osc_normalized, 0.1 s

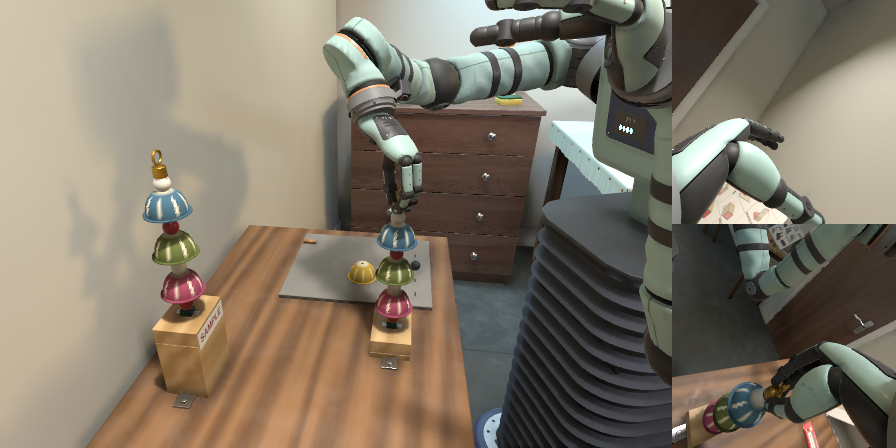R 527 73 241, 0 -1 -100, -27 96 0, 11, tips 13 27 105, 20 52 105, 6 48 106. L 546 316 475, 94 -35 1, -33 -88 -34, 81, tips 13 10 103, 18 -89 104, 3 -90 105. Base. Camera 690 601 483, -13 -88 -45, -99 16 -1

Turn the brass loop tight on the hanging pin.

[-0.002, -0.001, -0.002, -0.004, 0.000, -0.288, 1.00, 0.003, 0.029, -0.009, -0.003, -0.010, -0.006, -0.002, -0.007, -0.009, 0.000, 0.000, 0.000, 0.000, 0.000, 0.000, -1.00, 0.000, 0.000, 0.000, 0.000, 0.000, 0.000, 0.000, 0.000, 0.000, 0.000, 0.000, 0.000]
